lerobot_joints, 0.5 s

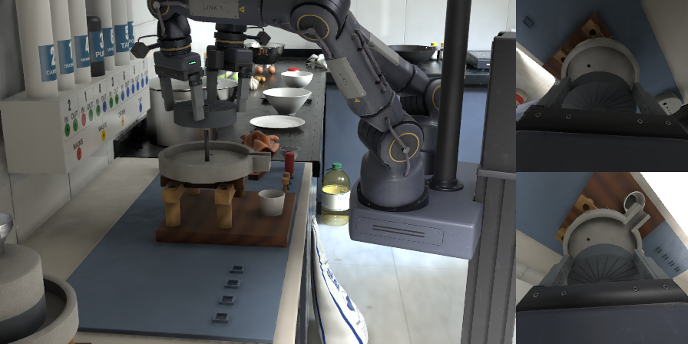R joints -50 69 30 27 -37 99 -1, 413 279 273, 4 10 -99, -89 45 1, 100. L joints 42 22 44 71 -29 94 -118, 462 378 274, -4 -11 -99, 90 -44 1, 100. Torso joints 511. Base. Camera -246 1548 565, 40 -87 -30, -91 -42 0
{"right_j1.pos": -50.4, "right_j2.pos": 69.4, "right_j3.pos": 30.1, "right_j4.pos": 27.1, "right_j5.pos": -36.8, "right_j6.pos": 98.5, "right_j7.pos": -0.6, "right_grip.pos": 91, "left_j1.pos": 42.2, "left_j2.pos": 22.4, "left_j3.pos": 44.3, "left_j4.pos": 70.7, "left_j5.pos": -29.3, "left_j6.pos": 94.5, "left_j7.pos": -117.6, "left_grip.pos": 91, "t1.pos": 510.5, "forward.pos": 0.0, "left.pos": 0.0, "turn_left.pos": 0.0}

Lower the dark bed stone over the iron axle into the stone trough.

{"right_j1.pos": -49.6, "right_j2.pos": 68.6, "right_j3.pos": 30.1, "right_j4.pos": 29.5, "right_j5.pos": -37.0, "right_j6.pos": 93.5, "right_j7.pos": 0.8, "right_grip.pos": 87, "left_j1.pos": 41.9, "left_j2.pos": 23.2, "left_j3.pos": 44.8, "left_j4.pos": 71.4, "left_j5.pos": -26.9, "left_j6.pos": 96.1, "left_j7.pos": -117.5, "left_grip.pos": 86, "t1.pos": 510.9, "forward.pos": 0.0, "left.pos": 0.0, "turn_left.pos": 0.0}
